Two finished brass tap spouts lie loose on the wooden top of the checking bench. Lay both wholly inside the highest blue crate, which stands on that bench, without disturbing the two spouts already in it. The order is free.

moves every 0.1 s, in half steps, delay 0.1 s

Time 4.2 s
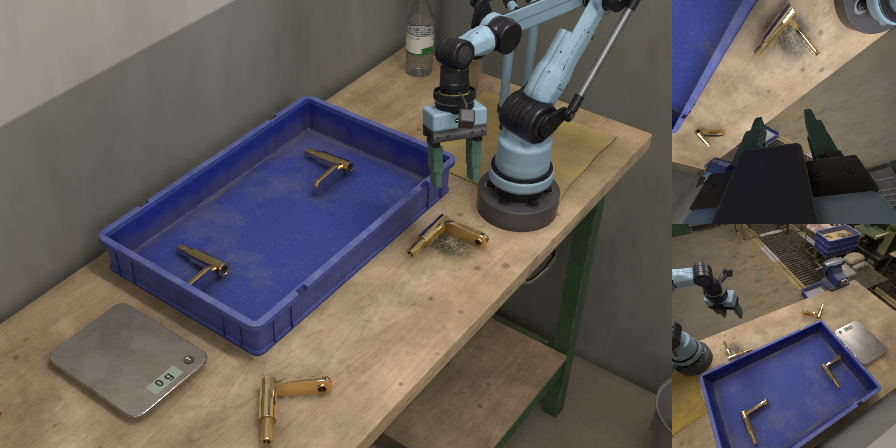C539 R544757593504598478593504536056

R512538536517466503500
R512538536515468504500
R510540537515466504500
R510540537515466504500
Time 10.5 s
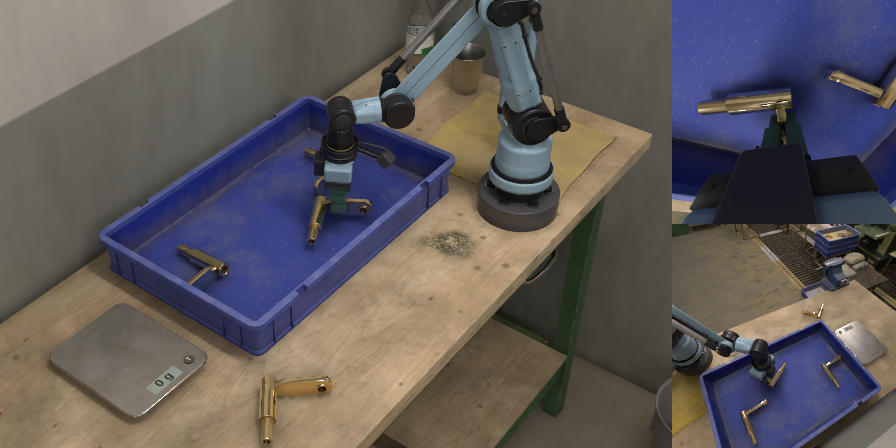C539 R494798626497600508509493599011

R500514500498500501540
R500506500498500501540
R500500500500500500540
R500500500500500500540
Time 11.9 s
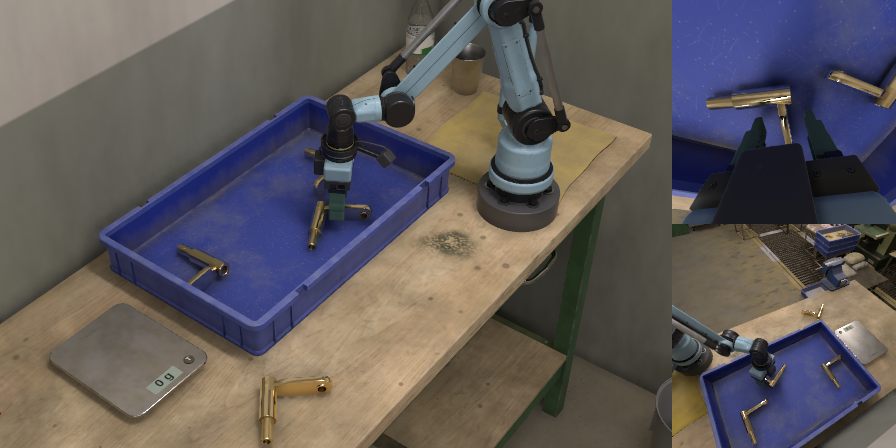C539 R493793625497600507509493599056

R495434434501498504500
R491444407501498509500
R490458391500496514500
R489468385499494517500
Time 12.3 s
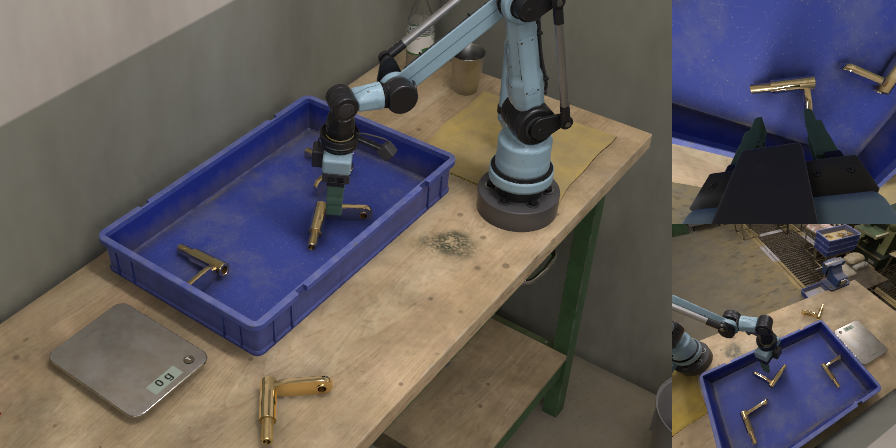C539 R492780605489599508507493600056

R486478385499492520500
R485482383497492521500
R485486383498492523500
R485488383499492524500
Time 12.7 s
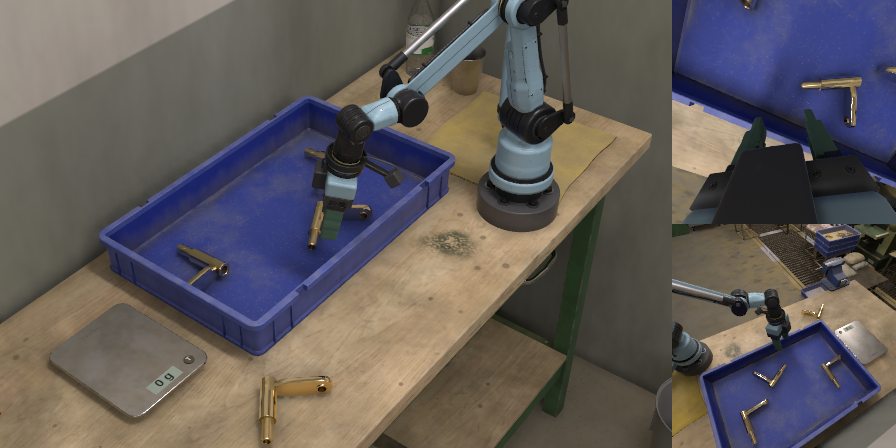C539 R489777584476597507503494600056

R485492383499492527500
R484492381499492527500
R484494381498490526500
R484496381499490524500
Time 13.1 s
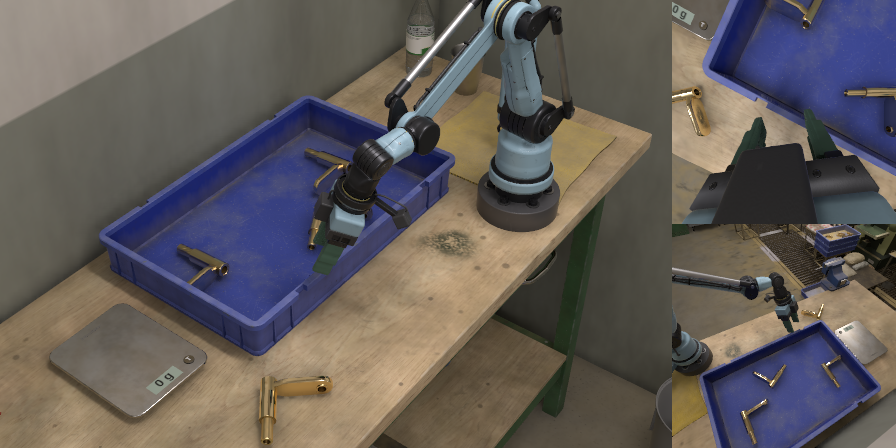C539 R486775559458591505498494600056

R484500381499492524500
R484502381499492524500
R484506381498492523500
R483508387498494518500
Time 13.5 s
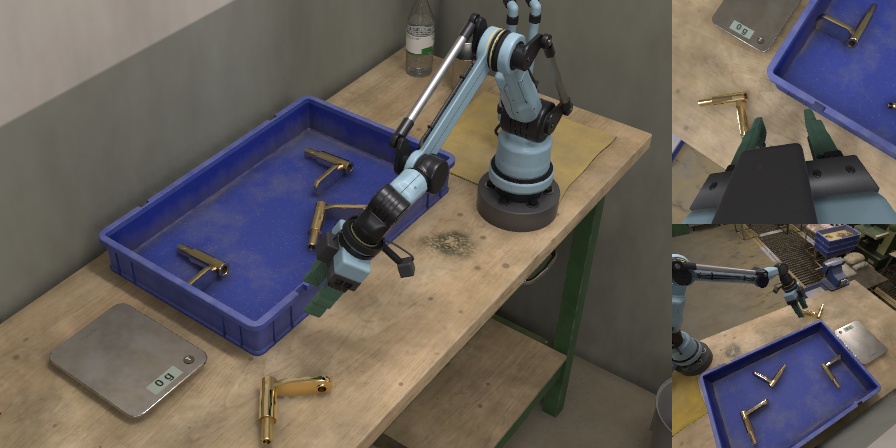C539 R482775535443582502494493600056

R483514401499494513500
R484518417499496510500
R485522445500498507500
R486522468
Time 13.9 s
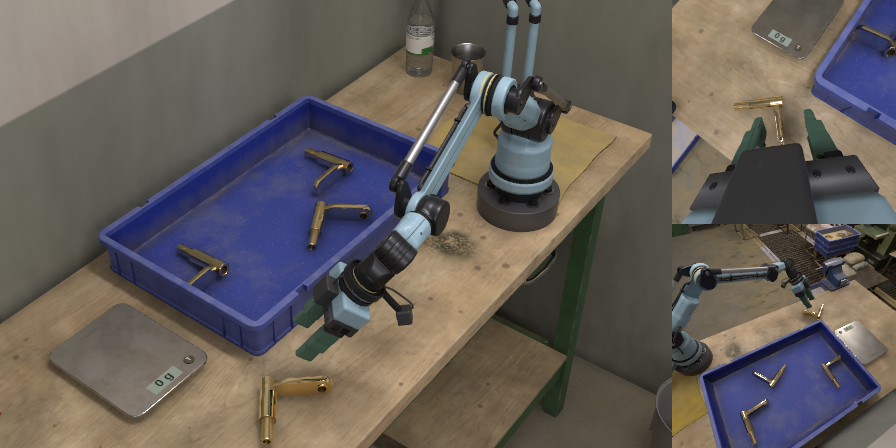C539 R479779518437578501492493599056

R491514487
hold
hold
hold
R494518499
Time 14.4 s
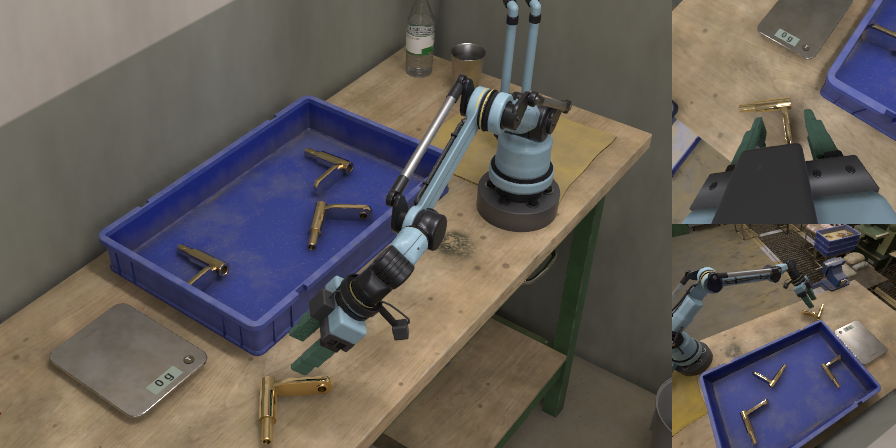C539 R478780516437578500492493599056

R487536499
R480552499
R477560498
R477558498
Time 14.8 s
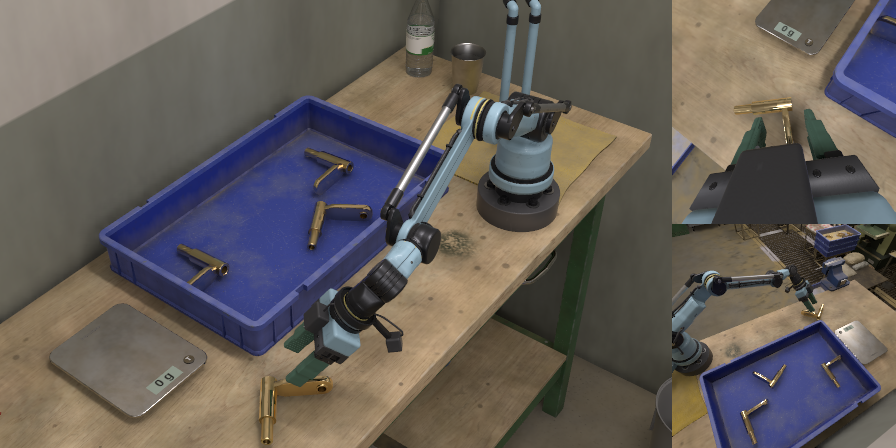C539 R474790515437578500492493599056

R481546500500500500473
R488532501
R493522500
hold
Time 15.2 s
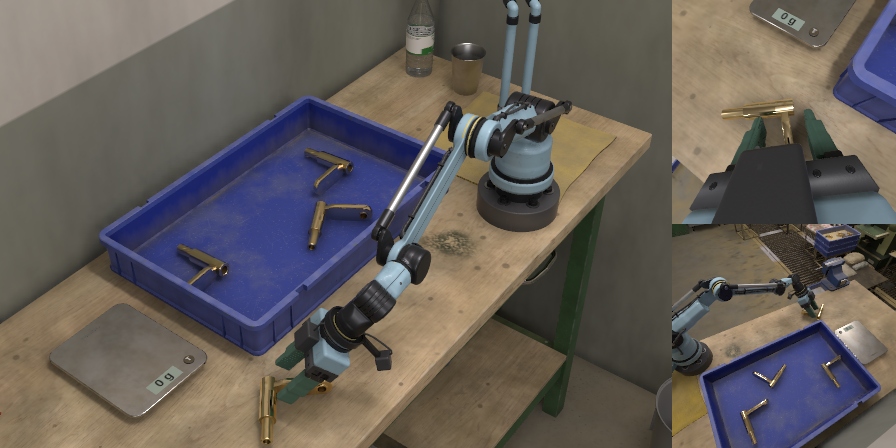C539 R472798515437578500492493599042

R497504499
hold
R500500500500500500471
hold
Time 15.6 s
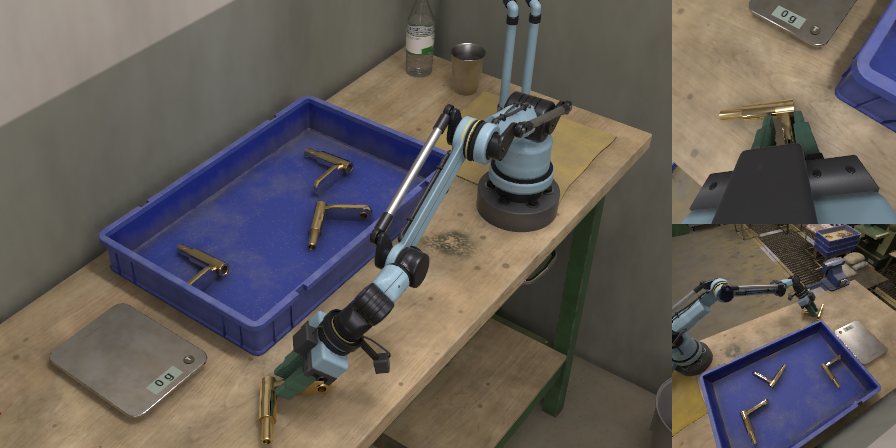C539 R471798515437578500492493599015

hold
hold
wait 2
R500484500
R500464500
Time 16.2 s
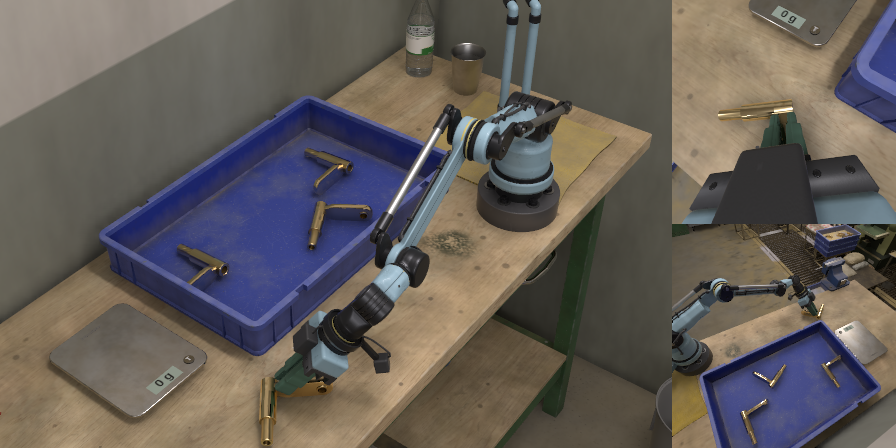C539 R471796515437578501492493599011

R499440503
R498422511
R495414532498496501500
R490416554498494501500
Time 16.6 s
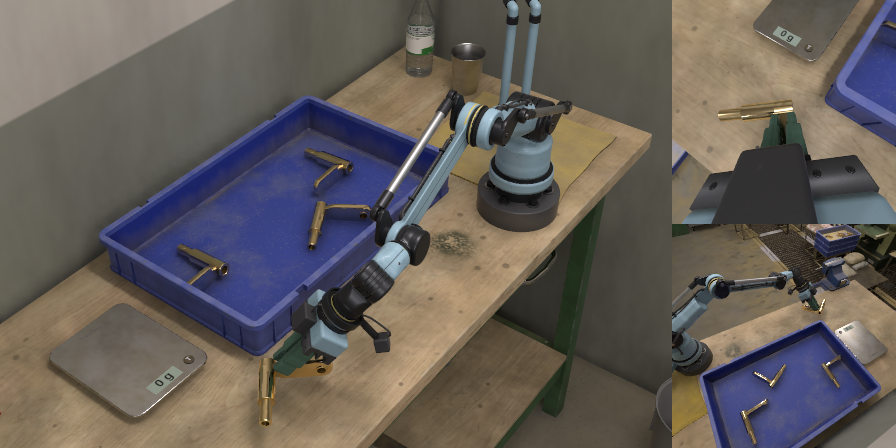C539 R471783518437578500491493599011

R488432575500490500500
R486448591500486500500
R484466599500484500500
R483476605501482502500
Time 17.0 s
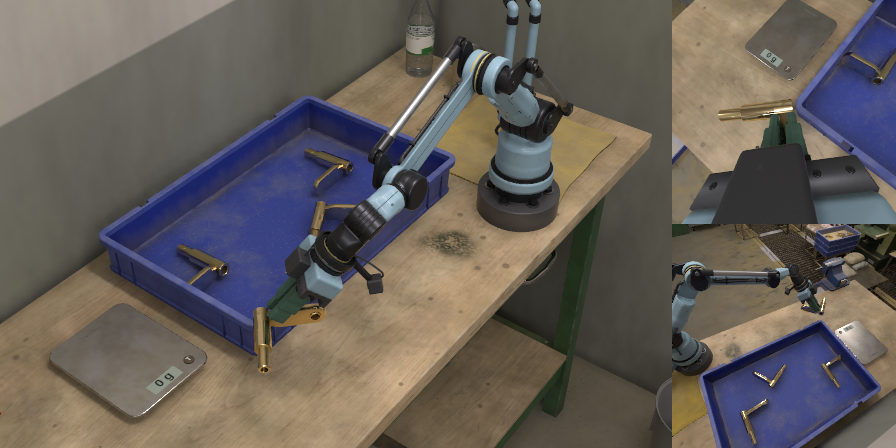C539 R468772536438578493481493598011

R482486603501480502500
R481492606500478500500
R482498603500478500500
R485502604498478501500
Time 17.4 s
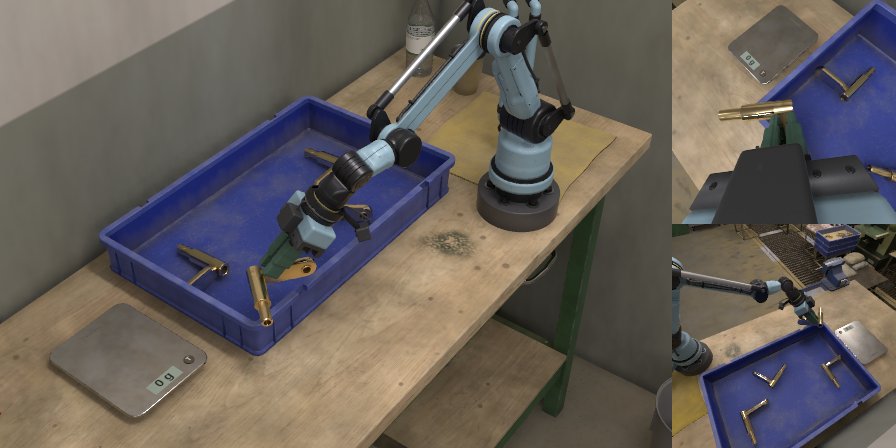C539 R464771557439578484466493594011

R483506605498478501500
R483510605500478500500
R484516602503480501500
R485522604501482502500
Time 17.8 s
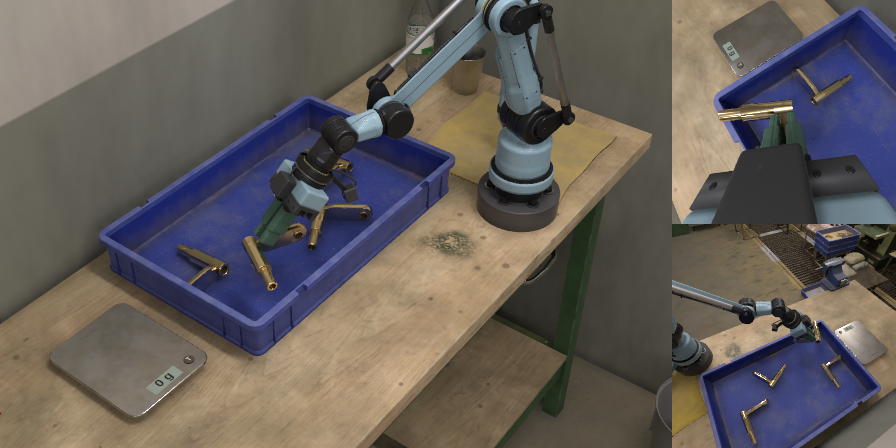C539 R461774582443578473450493587011

R484528599500484500500
R485536596500486500500
R488544580
R492546560500496500500
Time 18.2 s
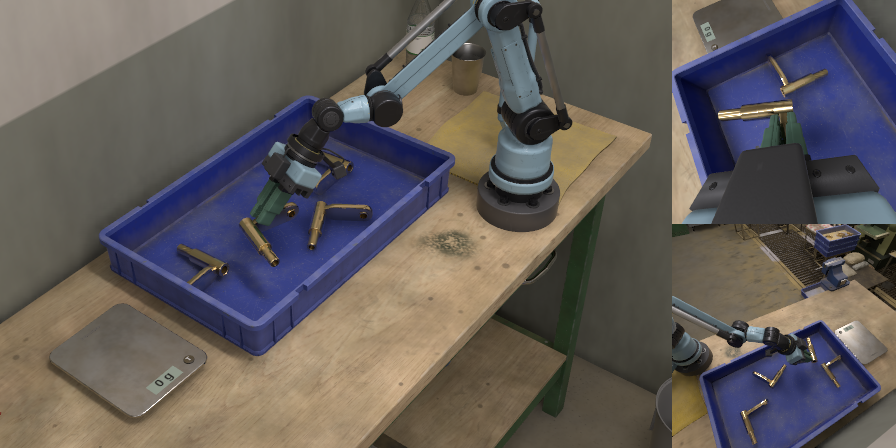C539 R458781598445578469444493582011

R494542535
R497532517
R499518506
hold
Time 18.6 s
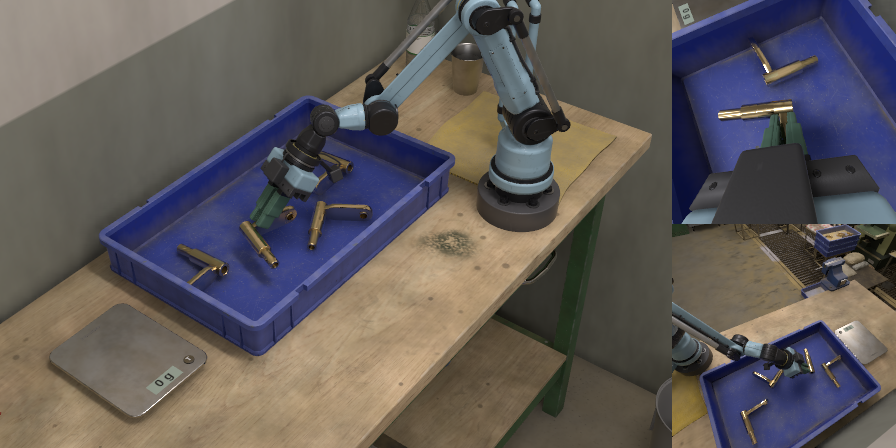C539 R457788603446578469443493582011

hold
hold
R502514499
R502532499
R500536500
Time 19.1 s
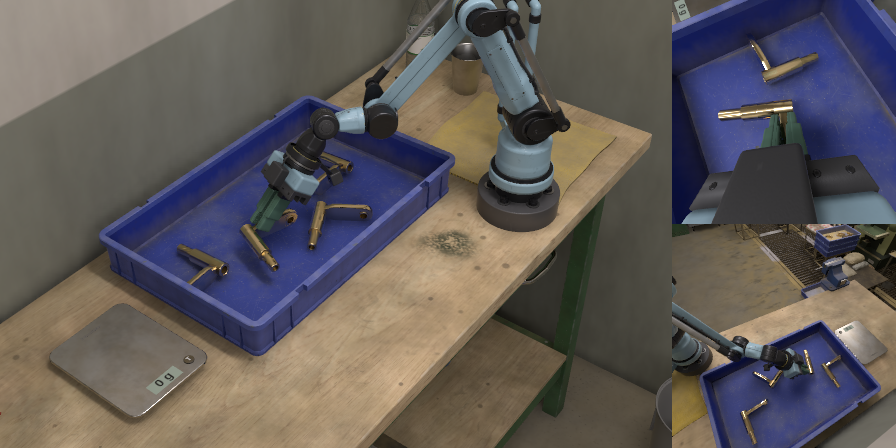C539 R457791603445578469443493582011

R500528500
R500520500
R500512500
R501504502
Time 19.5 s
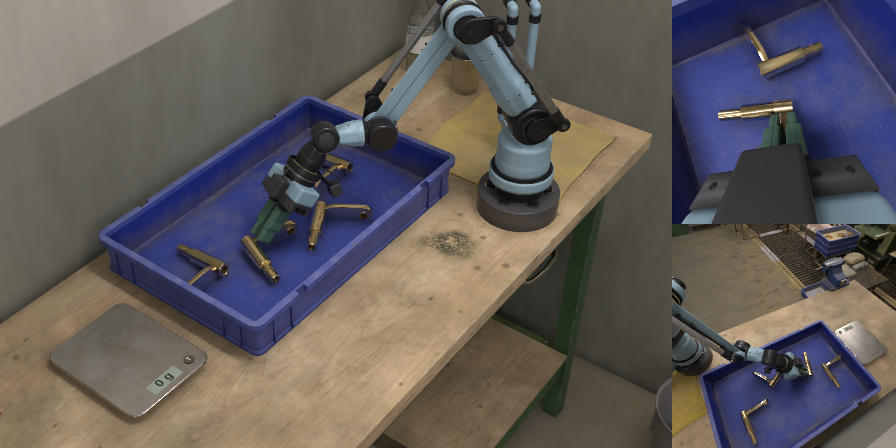C539 R457797603446578469443493582011

hold
hold
R502498499
R499500498500500500540
R499500498500500500540
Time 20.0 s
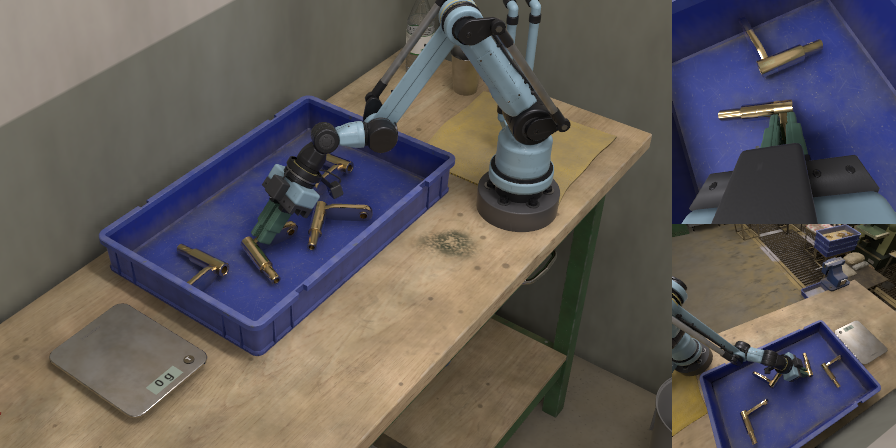C539 R457797603446578469443493582011

R500500500500500500540
R500500500500500500540
R500500500500500500537
hold
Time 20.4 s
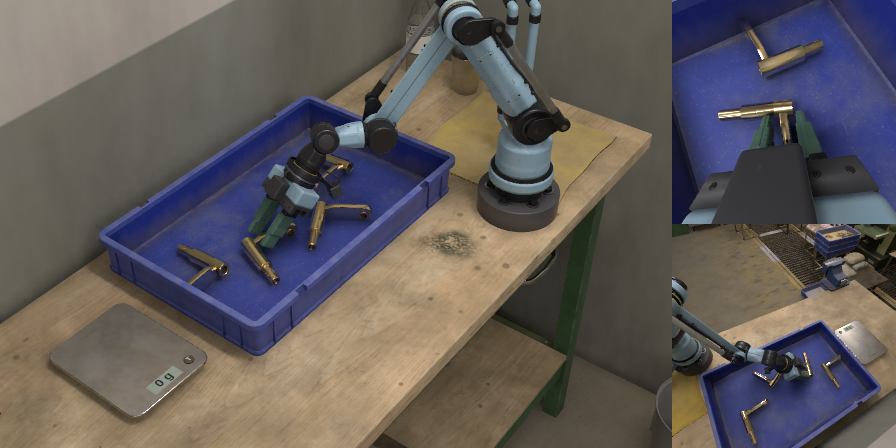C539 R457797603446578469443493582048

hold
hold
R500496500
R501482502
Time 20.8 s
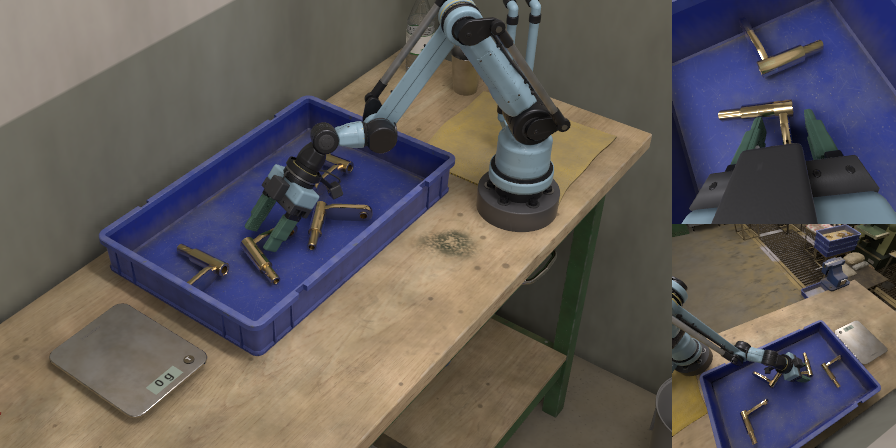C539 R457797603446578469443493582056

R501462502500500500538
R503440501
R503424501
R511412505
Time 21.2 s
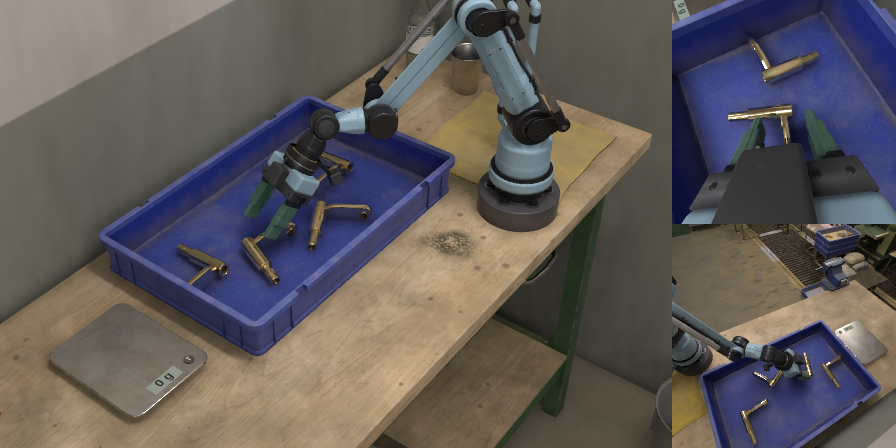C539 R458783603446578469443493582080

R517406511
R527412516
R531424518
R530442516
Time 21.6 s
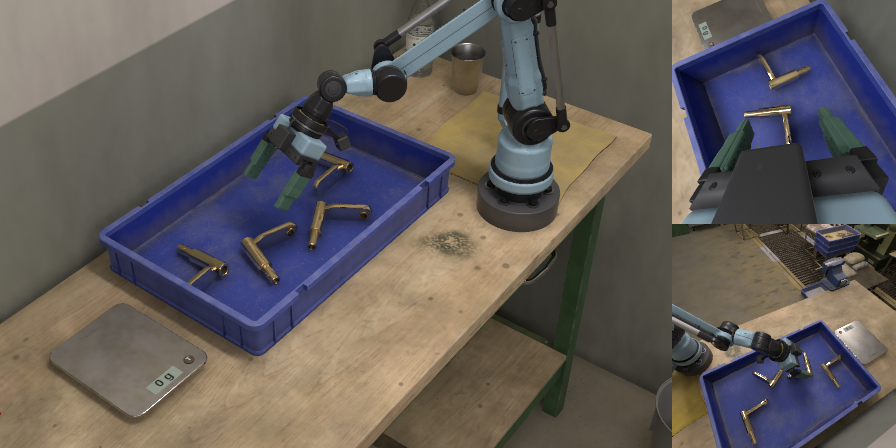C539 R463768606446578469443493582094

R524456515
R513478508
R505492504
hold
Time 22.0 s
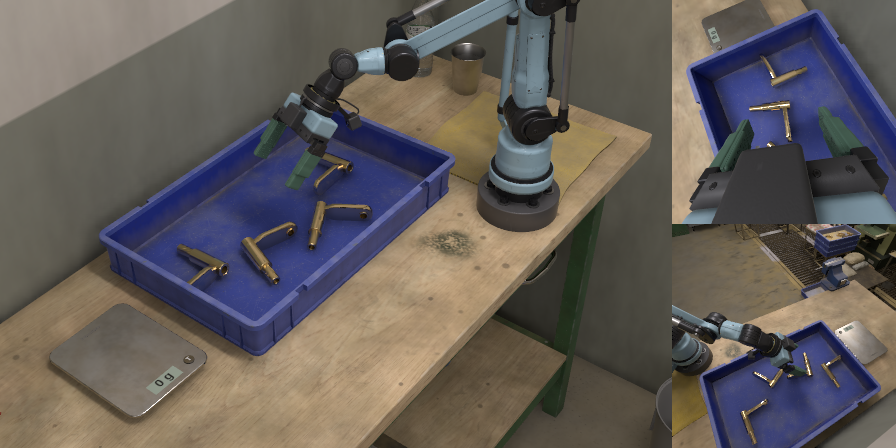C539 R466762608446578469443493582094

hold
hold
hold
hold
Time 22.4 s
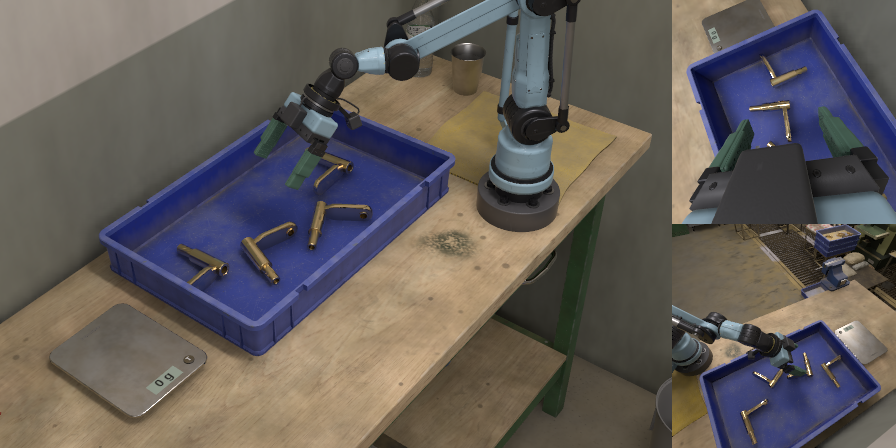C539 R466762608446578469443493582094

hold
hold
hold
hold
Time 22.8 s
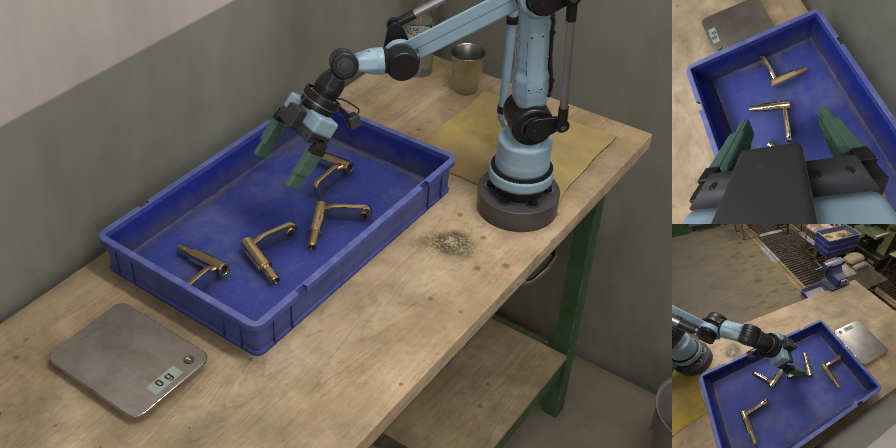C539 R466762608446578469443493582094

done
